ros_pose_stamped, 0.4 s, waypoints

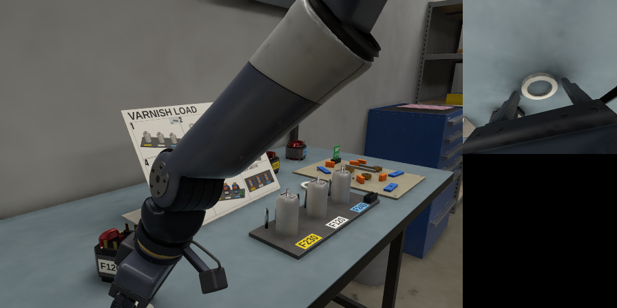R 533 -331 8, 38 -11 -92, 28 96 0, 88. Base. Camera 413 41 331, -5 -97 -25, -100 5 0
pose: {position: {x: 0.5333, y: -0.3307, z: 0.0082}, orientation: {x: 0.137, y: 0.969, z: -0.029, w: 0.202}}
gripper: {position: 0.0880}
base: {forward: 0.0000, left: 0.0000, turn_left: 0.000}

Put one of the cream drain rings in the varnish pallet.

pose: {position: {x: 0.5341, y: -0.3311, z: 0.0085}, orientation: {x: 0.137, y: 0.969, z: -0.029, w: 0.202}}
gripper: {position: 0.0550}
